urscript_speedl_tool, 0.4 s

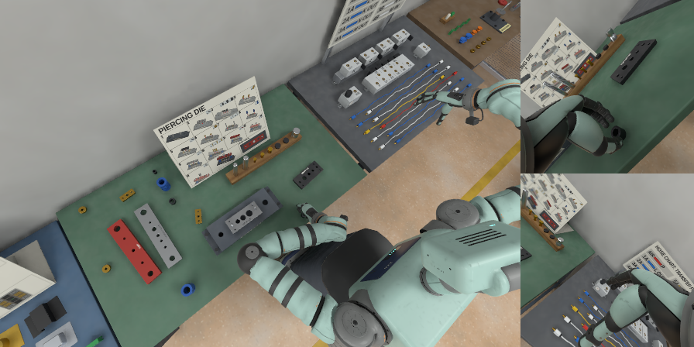R 636 660 497, 0 100 0, -60 0 80, 81, tips 13 -10 103, 20 89 104, 5 90 105. L 260 965 199, 0 100 0, 60 0 -80, 25, tips 13 -21 104, 20 -59 105, 6 -59 105. Base. Camera 1844, 8 93 36, 100 -8 0

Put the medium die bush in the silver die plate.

speedl(in_tool([0.000, 0.000, 0.000, 0.00, 0.00, 0.00]), a=5) # right
rq_move(0) # right
set_thumb([0.000, 0.000, 0.000]) # right
set_index([0.000, 0.000, 0.000]) # right
set_middle([0.000, 0.000, 0.000]) # right
speedl(in_tool([0.000, 0.000, 0.015, 0.00, 0.00, 0.00]), a=5) # left
rq_move(174) # left
set_thumb([-0.002, 0.006, 0.000]) # left
set_index([0.000, 0.001, 0.002]) # left
set_middle([0.000, 0.000, 0.000]) # left
set_base([0.000, 0.000, 0.000])
